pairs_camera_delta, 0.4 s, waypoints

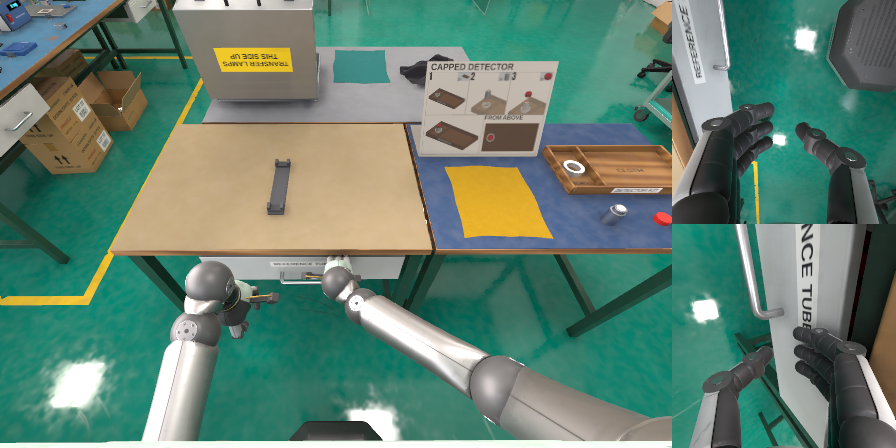R 7 148 927, 0 7 100, 0 -100 7, 24, tips 0 -22 145, 23 19 146, 0 19 147, -23 20 146. L -212 213 731, 0 48 88, 0 88 -48, 25, tips 0 22 145, 23 -20 147, 0 -20 146, -23 -20 147. Base. Head 0 52. Camera 1523, 0 -62 -78

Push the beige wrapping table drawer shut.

R: position x=+0 y=-1 z=+0 rotation rx=-0.2 ry=+0.0 rz=+0.0 grip=+2 thumb thumb_x=+0 thumb_y=+0 thumb_z=-1 index index_x=+0 index_y=+4 index_z=+1 middle middle_x=+0 middle_y=+1 middle_z=-1 ring ring_x=+0 ring_y=+4 ring_z=+1 | L: position x=+0 y=+0 z=+1 grip=+1 thumb thumb_x=+0 thumb_y=-1 thumb_z=+0 index index_x=+0 index_y=-1 index_z=+0 middle middle_x=+0 middle_y=+0 middle_z=+0 ring ring_x=+0 ring_y=-1 ring_z=+0 | base forward=+0 left=+0 turn_left=+0.0
